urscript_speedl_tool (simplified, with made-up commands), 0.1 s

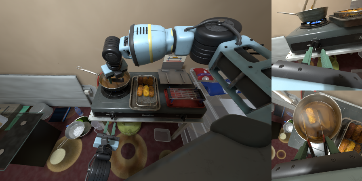R -110 369 410, -13 94 30, 85 -5 52, 56. L -140 543 220, 1 21 98, 92 38 -9, 28. Base. Head -24 49. Camera 1144, 0 75 66, 100 0 0

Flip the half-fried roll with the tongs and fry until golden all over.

right: speedl(in_tool([-0.009, -0.003, 0.055, 0.00, 0.00, 0.00]), a=5)
right: rq_move(127)
left: speedl(in_tool([0.000, 0.000, 0.000, 0.00, 0.00, 0.00]), a=5)
left: rq_move(190)
set_base([0.000, 0.000, 0.00])
set_head([0.00, 0.00])
